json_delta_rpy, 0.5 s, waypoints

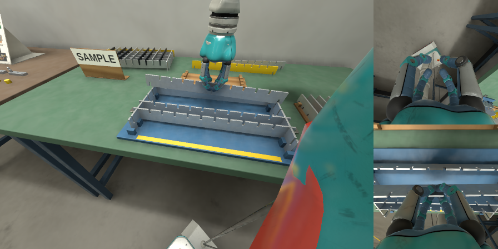R 335 -352 85, 2 2 -100, -98 17 -2, 2, tips 0 -7 123, 7 0 123, 0 9 123, -9 0 122. L 381 373 165, 0 0 -100, 97 24 0, 27, tips 0 20 123, 20 0 123, 0 -20 123, -20 0 123. Base. Head -44 44. Camera 135 -57 270, 52 -50 -69, -70 -72 0

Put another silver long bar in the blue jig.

{"right": {"position": {"x": 0.5, "y": -2.2, "z": -8.4}, "grip": 0.00, "thumb": {"thumb_x": 0.0, "thumb_y": 19.4, "thumb_z": -13.3}, "index": {"index_x": -26.0, "index_y": 0.0, "index_z": -21.0}, "middle": {"middle_x": 0.0, "middle_y": -26.9, "middle_z": -20.0}, "ring": {"ring_x": 25.0, "ring_y": 0.0, "ring_z": -18.0}}, "left": {"position": {"x": 0.1, "y": 0.0, "z": 0.0}, "thumb": {"thumb_x": 0.0, "thumb_y": 0.1, "thumb_z": 0.0}, "index": {"index_x": 0.1, "index_y": 0.0, "index_z": 0.0}, "middle": {"middle_x": 0.0, "middle_y": 0.6, "middle_z": 0.3}, "ring": {"ring_x": -0.4, "ring_y": 0.0, "ring_z": 0.6}}}
